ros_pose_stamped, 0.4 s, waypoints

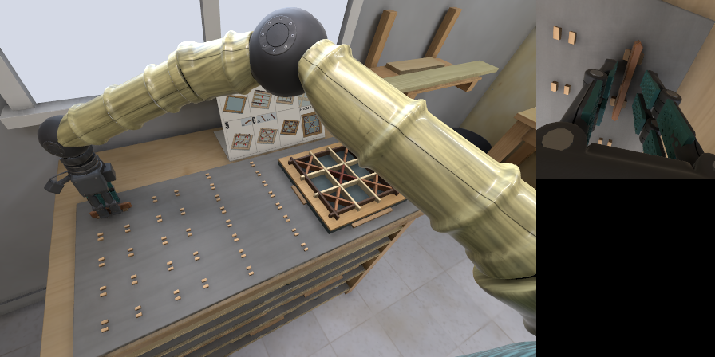R 835 223 44, 0 0 -100, 99 -13 0, 30. Base. Camera 268 131 621, 54 -43 -72, -55 -83 8
pose: {position: {x: 0.8347, y: 0.2226, z: 0.0442}, orientation: {x: 0.752, y: 0.659, z: 0.000, w: 0.000}}
gripper: {position: 0.0305}
base: {forward: 0.0000, left: 0.0000, turn_left: 0.000}

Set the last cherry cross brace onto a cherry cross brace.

pose: {position: {x: 0.8347, y: 0.2225, z: 0.0391}, orientation: {x: 0.752, y: 0.659, z: 0.001, w: 0.001}}
